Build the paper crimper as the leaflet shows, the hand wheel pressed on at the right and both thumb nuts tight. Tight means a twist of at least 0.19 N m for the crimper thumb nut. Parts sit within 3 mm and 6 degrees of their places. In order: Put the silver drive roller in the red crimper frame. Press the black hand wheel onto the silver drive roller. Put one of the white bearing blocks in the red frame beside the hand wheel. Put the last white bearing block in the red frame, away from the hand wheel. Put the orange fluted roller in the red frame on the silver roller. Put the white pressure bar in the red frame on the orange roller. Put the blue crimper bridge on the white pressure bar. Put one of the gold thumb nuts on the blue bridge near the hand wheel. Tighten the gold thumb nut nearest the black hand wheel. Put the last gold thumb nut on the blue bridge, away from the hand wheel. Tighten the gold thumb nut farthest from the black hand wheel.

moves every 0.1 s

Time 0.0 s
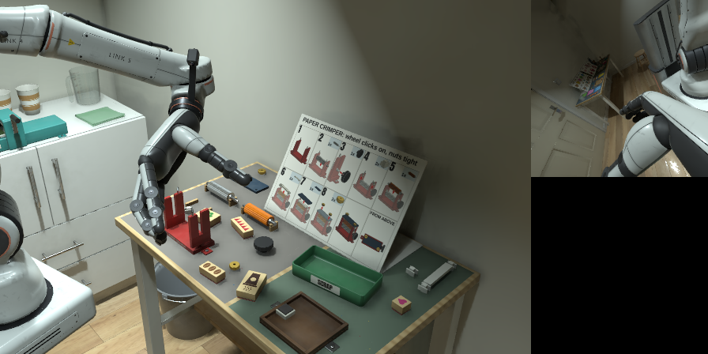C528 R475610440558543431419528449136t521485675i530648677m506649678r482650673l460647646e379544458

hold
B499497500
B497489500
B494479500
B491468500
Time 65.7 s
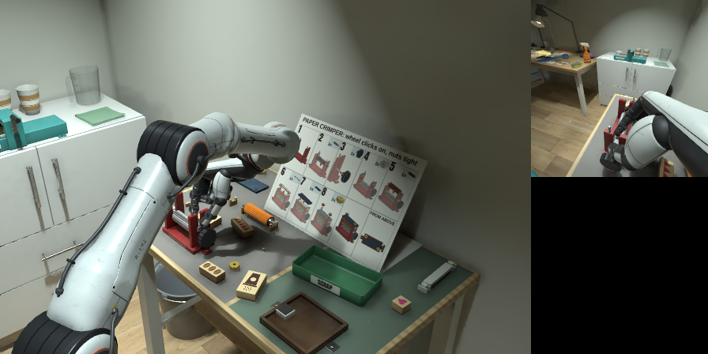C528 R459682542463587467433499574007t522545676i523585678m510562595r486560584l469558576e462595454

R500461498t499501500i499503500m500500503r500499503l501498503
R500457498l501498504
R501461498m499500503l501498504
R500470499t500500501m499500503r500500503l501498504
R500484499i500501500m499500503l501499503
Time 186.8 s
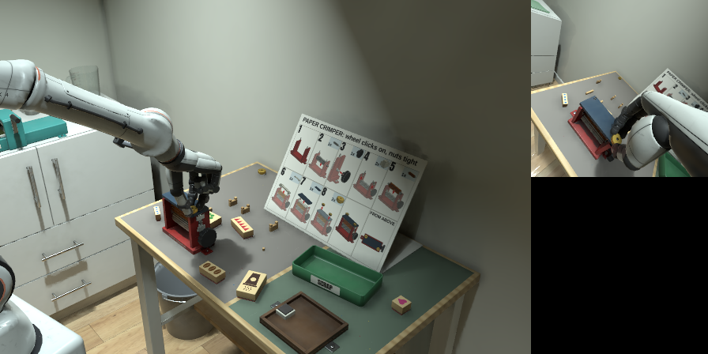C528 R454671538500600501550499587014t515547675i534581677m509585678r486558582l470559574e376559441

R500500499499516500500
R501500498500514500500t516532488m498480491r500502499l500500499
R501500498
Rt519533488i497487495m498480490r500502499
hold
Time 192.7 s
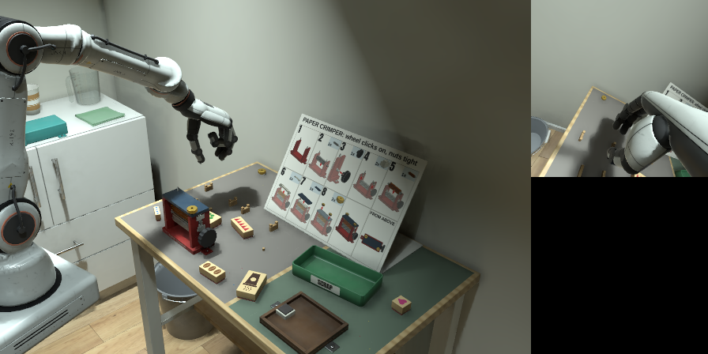C528 R462667604500600500588501548038t521536677i534596678m509597678r486557594l469556584e378562504

R527513531501518498500
R527513532501518498500
R527513532500518498500
R527514532500518499500
R527514532501518499500
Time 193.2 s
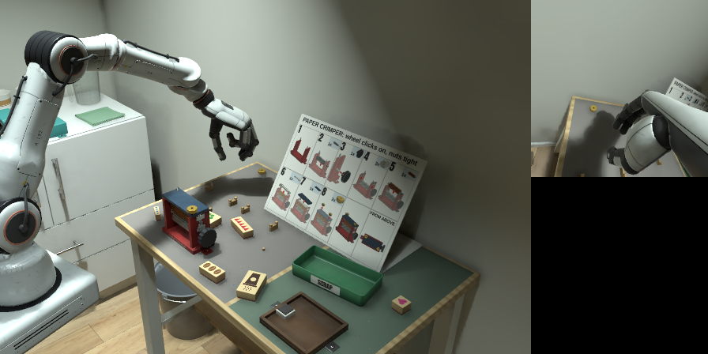C528 R476675622499600500599501516038t521536677i534596678m509597678r486557594l469556584e391574527

R527514531501517498500
R526513531500517498500
R523512527500515499500
R520510524500513499500
R518510521501511499500
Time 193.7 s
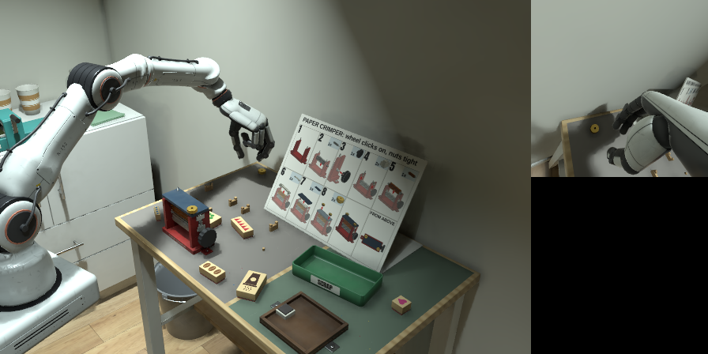C528 R489682637500600499599500487038t521536677i534596678m509597678r486557594l469556584e402597547

R515513518501509499500
R514515516500507499500
R511516513500505499500
R507516509
R504514505
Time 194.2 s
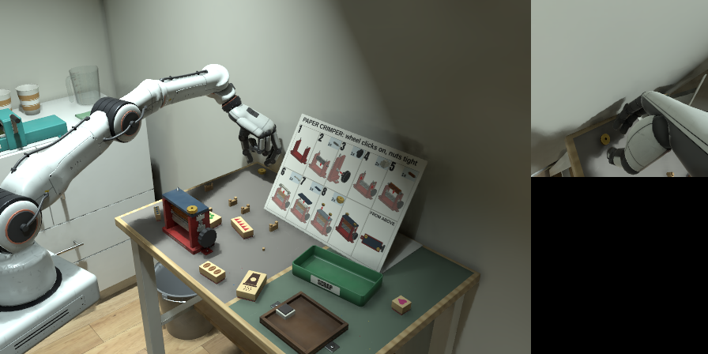C528 R495690644501600499597499477038t521536677i534596678m509597678r486557594l469556584e408621558

R502509503501500500500
R501504501
R500501500
hold
hold
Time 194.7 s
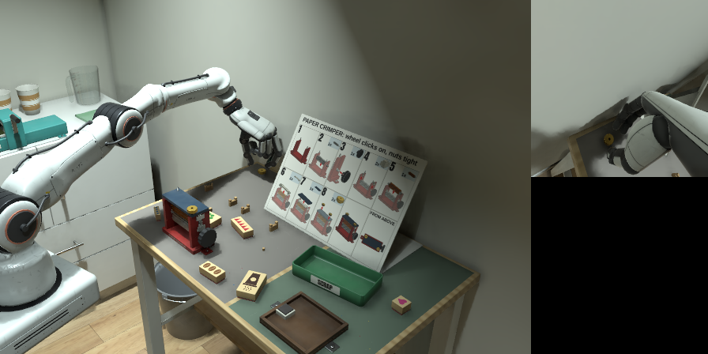C528 R495693645500600500597500477038t521536677i534596678m509597678r486557594l469556584e408625559

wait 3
R500498498
hold
R500498498
hold
hold
R501507501500500499500
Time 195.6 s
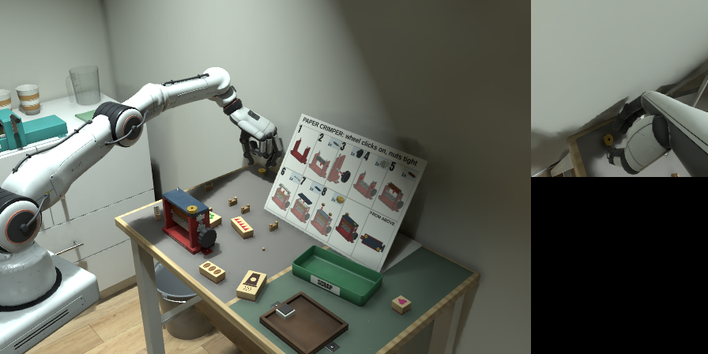C528 R495692645500600500597500477038t521536677i534596678m509597678r486557594l469556584e408625559

R502514503500499498500
R502517502
R501512501500500499500
R500508499
R499504499
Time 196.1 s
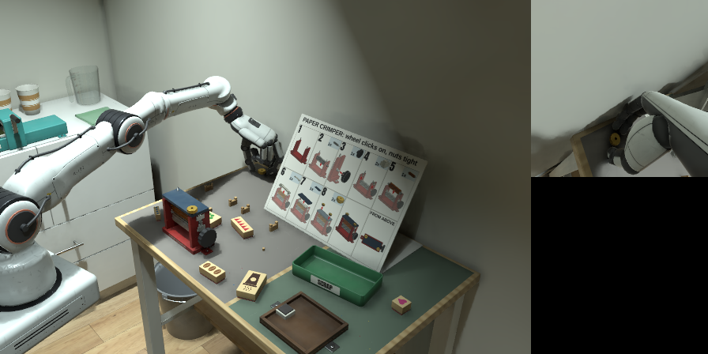C528 R496700646502600499597498477038t521536677i534596678m509597678r486557594l469556584e409630560

R500501499
Rt501500500
hold
Rt501504500i500498500m500497500
Rt501506500i500496500m500495500
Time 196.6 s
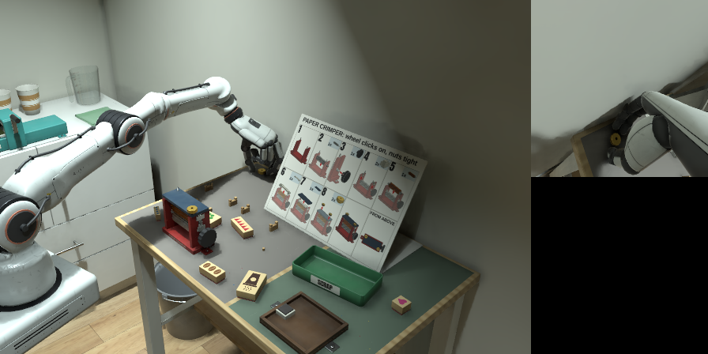C528 R496700646502600500597498477038t520537677i534595678m509596678r486557594l469556584e409631560

Rm500495500
Rt501506500i500496500m500495500
Rt500505500i500496500m500495500
Rt500505500i500496500m500495500
Rt500506499i500496500m500495500
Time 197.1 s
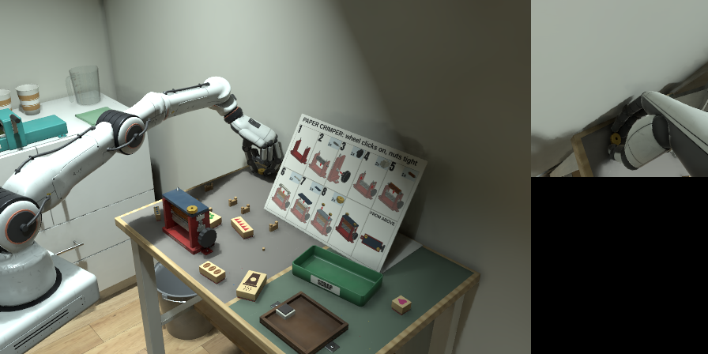C528 R496700647502600500597498477023t521544677i534589678m509587678r486557594l469556584e409631560

Rt500506499i500496500m500495500
Rt500501499i500496500m500500499
Ri500495500m499500499
Rt500504499i499500500m499497499
Rt501509498i499499499m500494499r500500498l501500498
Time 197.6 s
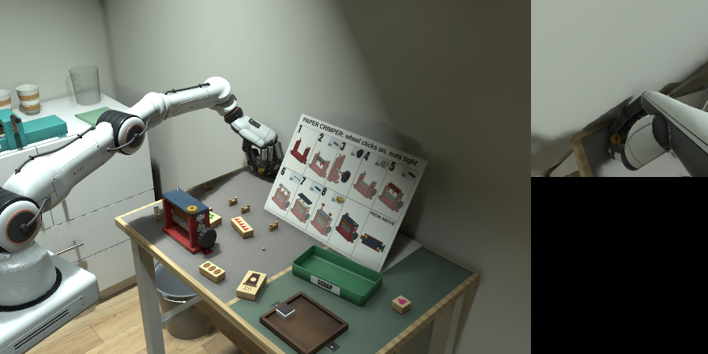C528 R496700646502600500597498477019t521544676i534585678m509586678r486557594l469556584e409631560

Rt501514497i499496498m500493498r500500496l501501496
Rt501514496i499494498r500500496
R500499498r500500496l501501496
R500497498m500493497r500500496l501501497
R500495498t501512497r500500496l500501497
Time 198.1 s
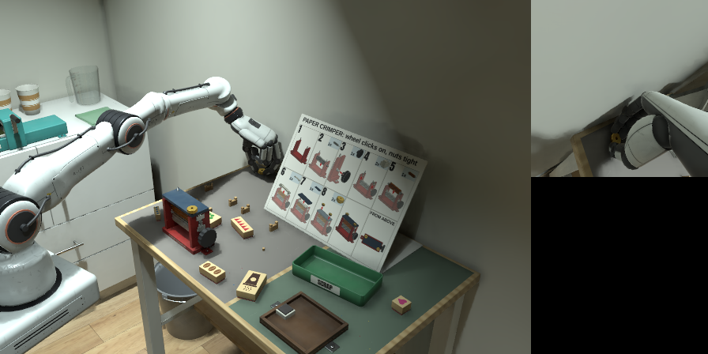C528 R496700646502600500597498477017t522547676i533585678m509585678r486557588l470557579e409631560

R500492499r500501496l500501497
R499490499
R499490499r499501496l500501497
R499491499
R500494498r499501497l500501497
